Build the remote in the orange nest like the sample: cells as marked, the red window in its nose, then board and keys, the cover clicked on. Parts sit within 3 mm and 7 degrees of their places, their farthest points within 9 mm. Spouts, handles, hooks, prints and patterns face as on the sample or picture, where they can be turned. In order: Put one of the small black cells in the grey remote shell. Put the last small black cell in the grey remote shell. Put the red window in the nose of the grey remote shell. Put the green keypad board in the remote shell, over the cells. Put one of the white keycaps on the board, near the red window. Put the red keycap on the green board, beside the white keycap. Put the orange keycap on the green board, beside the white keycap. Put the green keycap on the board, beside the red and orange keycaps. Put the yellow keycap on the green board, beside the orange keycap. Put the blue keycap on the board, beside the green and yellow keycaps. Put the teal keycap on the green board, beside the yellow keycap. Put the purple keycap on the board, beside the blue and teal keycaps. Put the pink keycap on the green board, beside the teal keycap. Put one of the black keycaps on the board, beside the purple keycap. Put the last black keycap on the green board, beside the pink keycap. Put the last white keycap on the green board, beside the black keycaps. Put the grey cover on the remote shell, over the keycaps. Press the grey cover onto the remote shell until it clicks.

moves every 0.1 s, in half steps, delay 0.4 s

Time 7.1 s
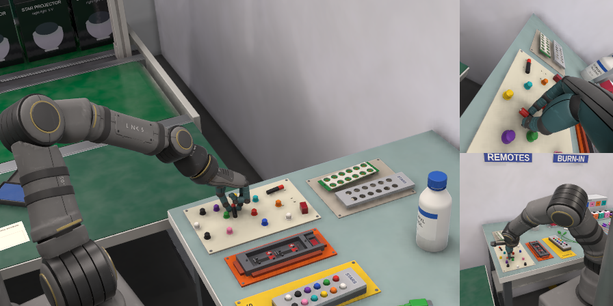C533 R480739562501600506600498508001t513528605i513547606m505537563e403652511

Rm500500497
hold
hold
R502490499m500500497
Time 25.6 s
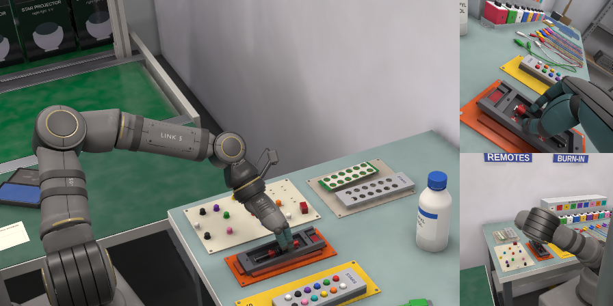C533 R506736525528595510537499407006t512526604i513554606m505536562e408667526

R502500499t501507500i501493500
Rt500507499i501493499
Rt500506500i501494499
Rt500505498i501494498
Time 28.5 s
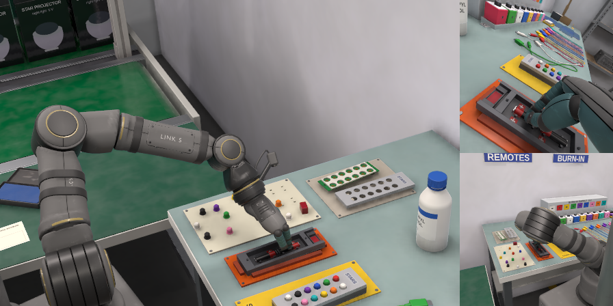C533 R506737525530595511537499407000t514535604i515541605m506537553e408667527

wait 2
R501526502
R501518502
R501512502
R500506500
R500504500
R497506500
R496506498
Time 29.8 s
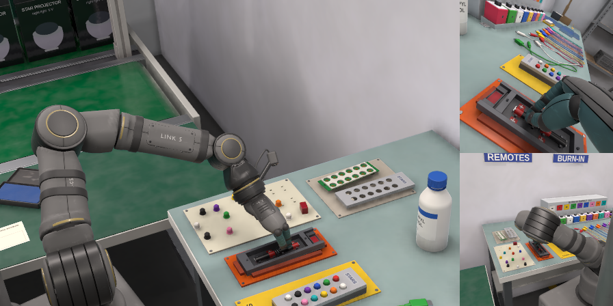C533 R505736525529595510537499407000t513535604i515541605m506537553e408667526

Rt503509497i501491496m500500502
R499504498t503505499i500495498m500500503
Rm500500504
Rt502507498i501492497
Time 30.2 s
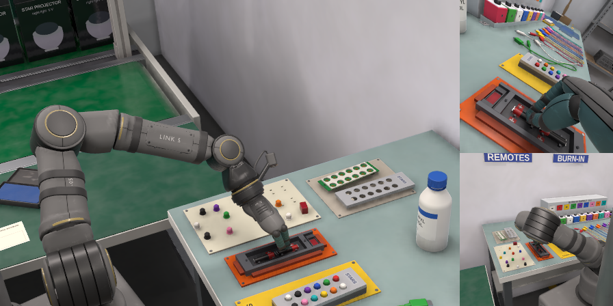C533 R505737525529595510537499407000t511536604i515541605m506537553e407667526

Rt502509497i502491497
R502500499
R502492499t502505498i501495498m500499502
R501480502t501502499i499499499m500499504
R505464514500502500500t501493500i499509500m500500505
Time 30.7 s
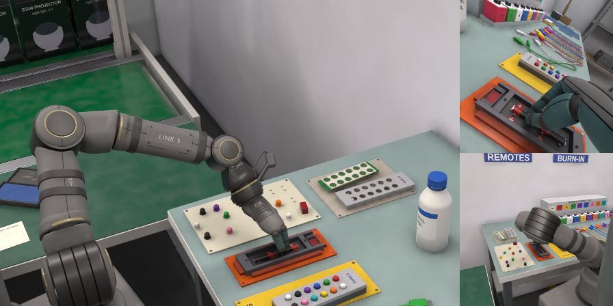C533 R505737525528595510537499407000t512535604i514542605m506537557e407667526

R510452533500506500500t501488500i498516501
R519460564500510500500t501486500i499518500
R527476590502516499500i499513500
R533490611502518499500
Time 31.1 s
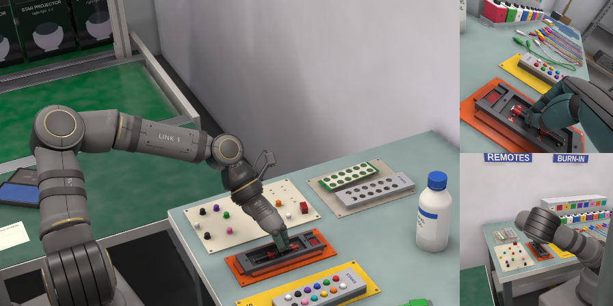C533 R504735525528595510537499407000t512533604i515541605m506536560e407666526

R534498618503520500500
R533500614503518500500
R530504601503516500500
R523508576503512500500
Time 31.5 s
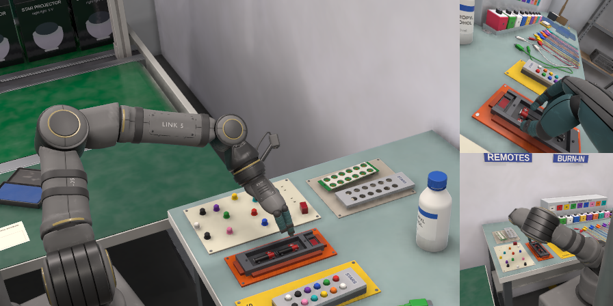C533 R507729535529595508531499405016t513520604i513559606m506537562e413671529

R514512550
R508510527
hold
hold
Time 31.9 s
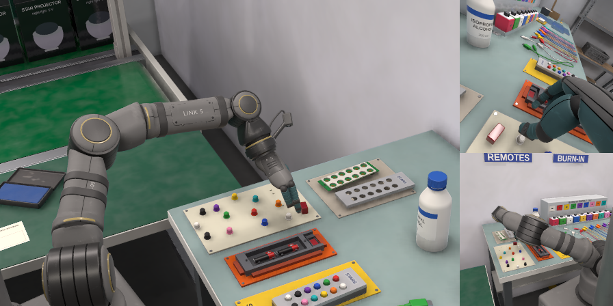C533 R512729553530595506521499402018t513519604i513561606m506537562e425680533

hold
hold
R506504501500502500500
R510512500500506500500
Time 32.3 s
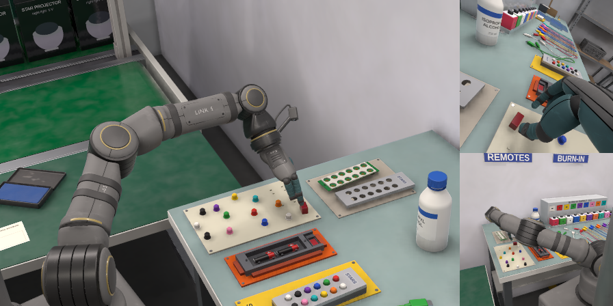C533 R514731557530595506519500402018t513518604i513561606m506537562e429682534

R516522501500508500500
R516530501500508500500
R513532500
R507528499
R504518499
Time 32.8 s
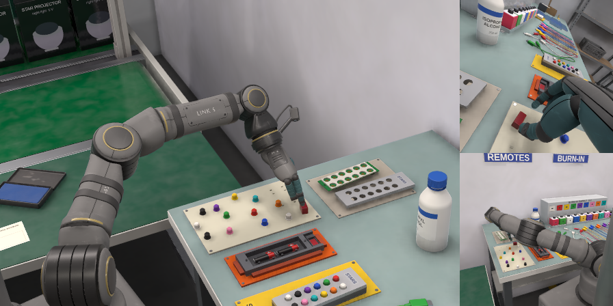C533 R515733558530595505517500401018t513518604i513561606m506537562e431684534

hold
hold
Rt500503500i500497500
Rt500505500i500495500
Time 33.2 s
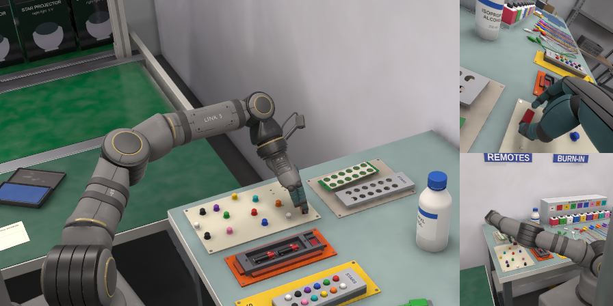C533 R516737558531595504515500401018t513518604i513561606m506537562e433687534

Rt500505500i500494500
Rt500504500i500494500
Rt500504500i500494500
Rt500502499i500496499
Rt500503499i500496498m500500498
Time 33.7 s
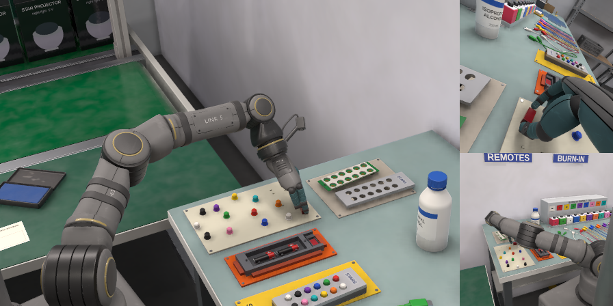C533 R516737558531595505515500401013t513522604i513557606m506537562e433687534

Rt500504499m500500497
Rt500506499i500495499
Rm500500497
hold
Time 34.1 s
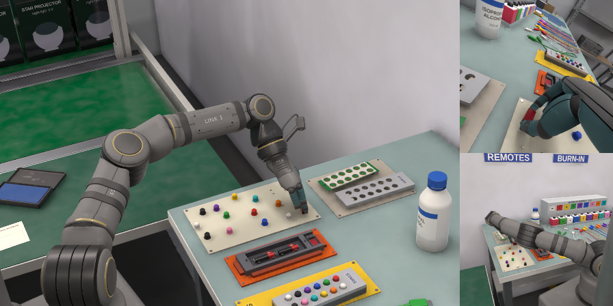C533 R516737558531595505515500401011t513522605i513554606m506537562e433687534

hold
hold
R502488499
R502474496
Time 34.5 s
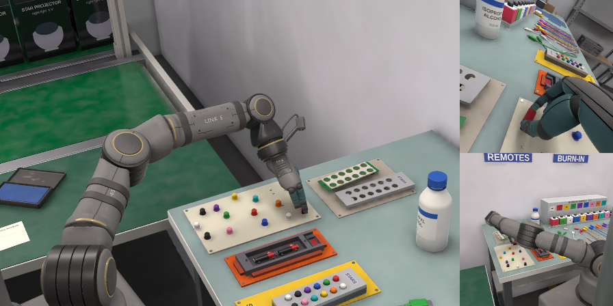C533 R516737558531595505515500401010t513523604i513554606m506537559e433687534

R503458478500496500500
R506450452500488500500e467448490
R510458419500480500500
R512476392500472500500
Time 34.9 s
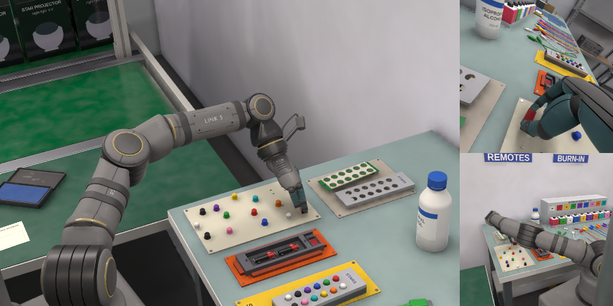C533 R516736558530595505515500401010t513523604i513554606m506537558e433686534

R512492379500470500500
R512500382500472500500
R509508407500478500500
R505514435498486501500
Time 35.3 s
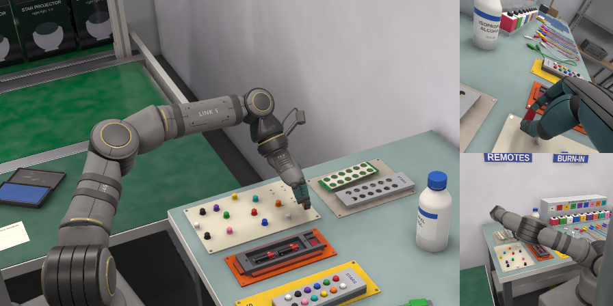C533 R518729546530595508526500403010t513523604i513554606m506537558e426677532

R501514466498492501500
hold
R501504494
hold
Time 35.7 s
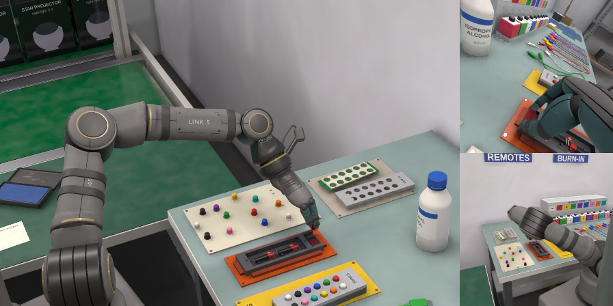C533 R519730533529595512536501407010t513523604i513554606m506537558e420670529

hold
R502506499
R502512499500498500500
R502518499
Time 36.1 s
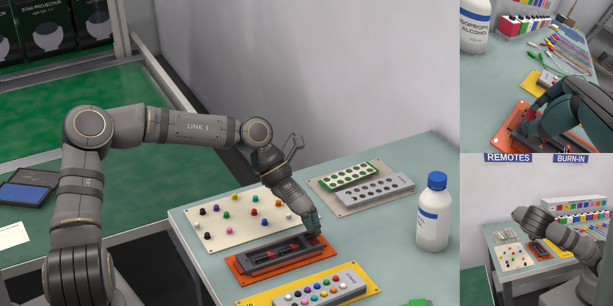C533 R519731531528595512538500407010t513523604i513554606m506537558e420669529

R502518499
R502516499
R503514498t500504499i501496499
Rt500501500i500499500
R502506499t500499500i500501500
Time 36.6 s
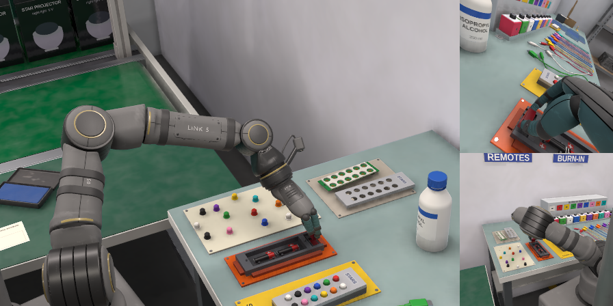C533 R519733531528595512538500408010t513523604i513554606m506537558e420670529

Rt500499500i500501500
Rt500498500i500502500
R502500499t500497500i500502500
Rt500496500i500503500
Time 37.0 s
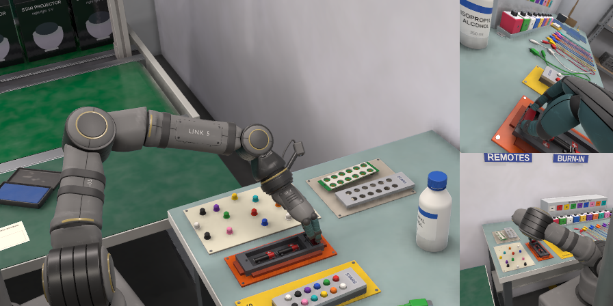C533 R519735531528595512539500408011t513523605i513555606m506537558e420671530

Rt500495500
Rt500495500i500503500
Rt500495500i500503500
Rt500495501i499504500
